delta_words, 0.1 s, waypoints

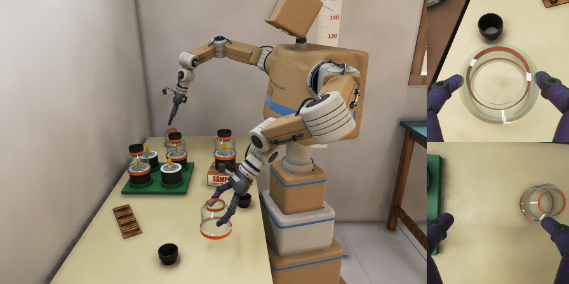R -231 473 1525, -37 93 6, 6 -4 100, 105, tips 0 -61 146, 0 61 147. L -15 541 785, -63 76 -16, -24 0 97, 84, tips 0 51 146, 0 -49 147. Base. Camera 1431, -2 37 93, 100 4 0

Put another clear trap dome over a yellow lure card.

R left 22 down 67 away 119 tipnear 1 cw 8 tipleft 9 open 1t500501500i500500500 L left 64 up 51 away 131 cw 13 close 15t500480498i500527497 B500500501
